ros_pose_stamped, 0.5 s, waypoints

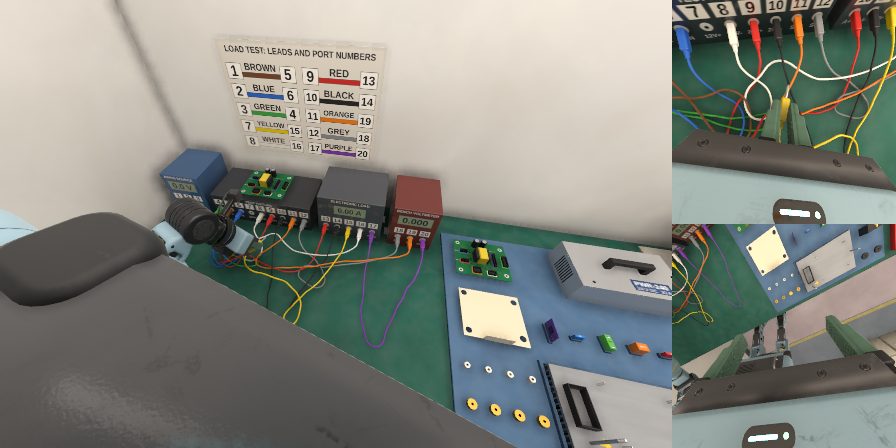R 377 -210 493, 0 0 -100, 0 -100 0, 110. L 394 420 85, 50 -5 -87, -11 -99 0, 11. Base. Head 28 47. Camera 117 37 616, 60 31 -73, 46 -89 0
right_pose: {position: {x: 0.3774, y: -0.2102, z: 0.4935}, orientation: {x: 1.000, y: 0.001, z: 0.001, w: 0.001}}
right_gripper: {position: 0.1100}
left_pose: {position: {x: 0.3938, y: 0.4203, z: 0.0845}, orientation: {x: 0.964, y: -0.053, z: 0.259, w: 0.012}}
left_gripper: {position: 0.0108}
base: {forward: 0.0000, left: 0.0000, turn_left: 0.000}
head: {pan: 0.480, tilt: 0.822}

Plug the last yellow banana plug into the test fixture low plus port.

right_pose: {position: {x: 0.3774, y: -0.2103, z: 0.4935}, orientation: {x: 1.000, y: 0.001, z: 0.001, w: 0.001}}
left_pose: {position: {x: 0.4546, y: 0.5258, z: 0.0599}, orientation: {x: 0.959, y: 0.111, z: 0.258, w: -0.038}}
left_gripper: {position: 0.0000}
base: {forward: 0.0000, left: 0.0001, turn_left: 0.000}
